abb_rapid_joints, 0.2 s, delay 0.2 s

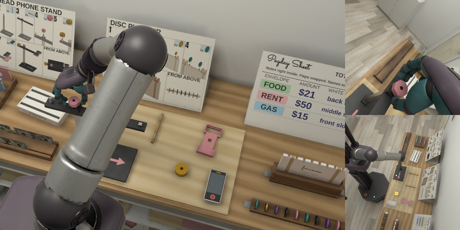R joints 24 47 44 104 10 40 -100, 450 178 335, 0 0 -100, -21 98 0, 40, tips 15 19 124, 24 74 125, 7 74 125, -10 40 66, -21 39 59. Torso joints 907. Base. Camera -233 -294 1359, 57 13 -81, 27 -96 3
MoveAbsJ [23.6,47.3,43.7,103.7,10.0,40.3,-100.3], vmax, fine, tool0;
g_MoveTo 40.2;
Set_thumb [15.3,19.1,124.0];
Set_index [24.3,74.3,125.2];
Set_middle [6.7,74.4,125.1];
Set_ring [-9.7,40.0,66.1];
Set_little [-21.3,38.9,59.4];
Set_torso [907.1];
Set_base [0.0,0.0,0.0];

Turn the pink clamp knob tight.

MoveAbsJ [12.1,58.4,46.0,83.2,-11.5,77.8,-127.0], vmax, fine, tool0;
g_MoveTo 39.9;
Set_thumb [14.8,19.2,124.1];
Set_index [24.3,74.6,124.9];
Set_middle [6.2,74.7,125.4];
Set_ring [-9.8,40.2,65.7];
Set_little [-20.6,39.0,59.0];
